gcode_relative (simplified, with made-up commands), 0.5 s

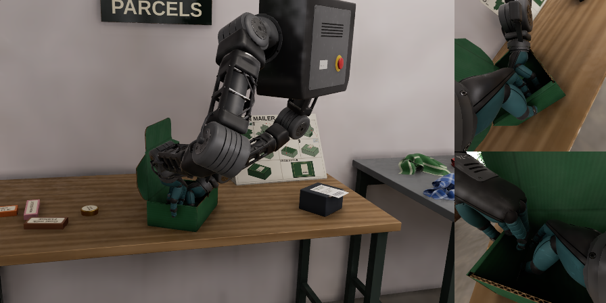R 308 204 17, -26 61 -75, 92 38 0, 23, tips 16 20 124, 15 73 126, 6 44 74, -10 40 66. L 287 231 57, 5 11 -99, -38 92 8, 9, tips 15 -31 124, 15 -67 126, 6 -44 74, -10 -40 66. Base. Camera -607 1200 597, 57 -78 -25, -81 -59 3

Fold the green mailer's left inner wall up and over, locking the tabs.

T1 G91 G1 X-8.4 Y7.3 Z-1.2 A0.1 B0.5 C-0.1 S22.0
T1 M100 (index) 0.0 0.3 -1.0
T2 G91 G1 X0.4 Y-2.3 Z2.2 A-0.8 B-0.3 C0.0 S8.4
T2 M100 (thumb) 0.2 4.1 1.2
T2 M100 (middle) 0.0 0.9 0.8
